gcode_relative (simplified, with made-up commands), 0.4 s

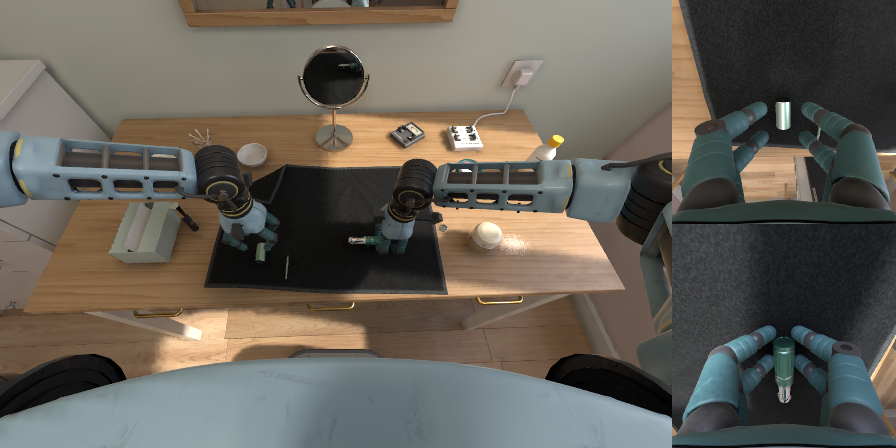R 414 -123 20, 0 7 -100, -100 0 0, 15, tips 19 -16 131, 19 15 131, -19 18 131, -19 -18 131. L 393 179 71, 0 0 -100, 1 -100 0, 35, tips 19 26 131, 19 -25 131, -19 -26 131, -19 26 131. Base. Head 0 60. Camera 120 0 617, 49 0 -87, 0 -100 0

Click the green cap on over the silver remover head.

T1 G91 G1 X0.0 Y0.0 Z0.0 A0.0 B0.0 C0.0 S4.1
T1 M100 (thumb) 0.1 6.3 -0.1
T1 M100 (index) 0.0 -5.7 -0.4
T1 M100 (middle) 0.0 4.4 1.2
T1 M100 (ring) 0.0 -4.4 1.1
T2 G91 G1 X1.2 Y0.1 Z-30.5 A0.0 B0.5 C-0.5 S34.7
